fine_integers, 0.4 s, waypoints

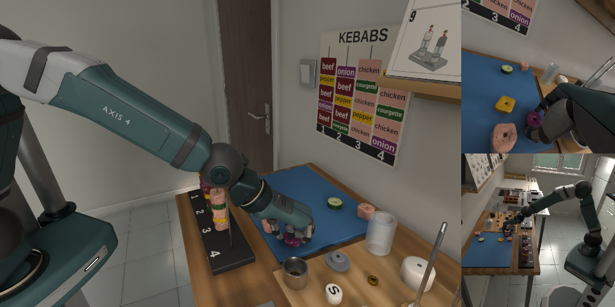R 572 290 26, -4 25 -97, 99 14 0, 18, tips 15 24 125, 15 71 125, 7 43 74. Base. Camera 654 -104 406, -42 81 -41, 90 43 -9
57161,28964,2616,-19262,-22125,-2479,1806,1510,2377,12469,1486,7059,12535,658,4308,7394,0,0,0

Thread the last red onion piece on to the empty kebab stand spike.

57133,28942,3455,-19268,-22127,-2480,114,1514,3054,12371,1596,6393,12436,663,4313,6910,0,1,5
